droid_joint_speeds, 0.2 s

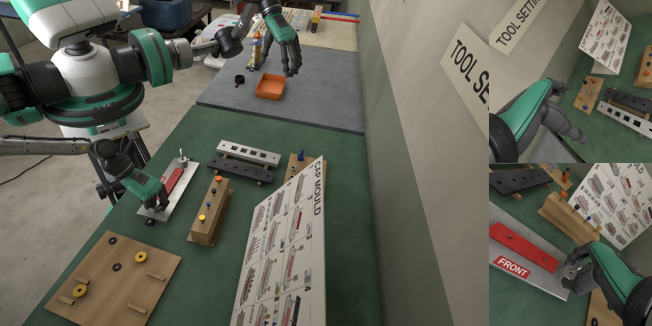R joints 118 34 -121 124 55 -47 70, 427 1 42, 1 -3 -100, 80 61 -1, 24, tips 15 26 124, 24 65 125, 6 66 125, -10 43 56, -22 42 51. L joints 21 87 34 103 89 -100 12, 400 461 350, 0 0 -100, -100 0 0, 96, tips 15 12 123, 21 -106 124, 4 -106 125, -13 -107 122, -28 -104 102. Torso joints 232. Base. Camera 968 -104 702, -56 46 -70, 60 80 4

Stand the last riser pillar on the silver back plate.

[0.00, 0.00, 0.00, 0.00, 0.00, 0.00, 0.00, 0.81, -0.004, -0.072, 0.018, 0.007, 0.025, 0.008, 0.001, 0.045, 0.016, 0.000, 0.000, 0.000, 0.000, 0.000, 0.000, 0.00, 0.01, 0.00, 0.00, 0.00, 0.00, 0.00, 0.00, 0.000, 0.000, 0.000, 0.000, 0.000, 0.000, 0.000, 0.000, 0.000, 0.000, 0.000, 0.000, 0.000, 0.000, 0.000, 0.000, 0.000, 0.000, 0.00]
